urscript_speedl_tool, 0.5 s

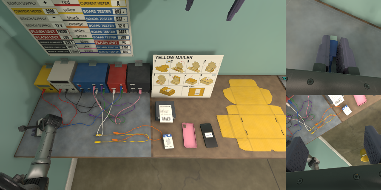R 172 181 355, 0 100 0, 90 0 -43, 94. L -640 786 175, -82 54 -22, -26 0 97, 15. Base. Camera 823, 0 88 48, 100 0 0

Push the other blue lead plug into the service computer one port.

speedl(in_tool([0.000, 0.000, 0.000, 0.00, 0.00, 0.00]), a=5) # right
rq_move(0) # right
speedl(in_tool([-0.057, -0.071, -0.204, -0.35, 0.01, 0.23]), a=5) # left
rq_move(255) # left
set_base([0.000, 0.000, 0.000])
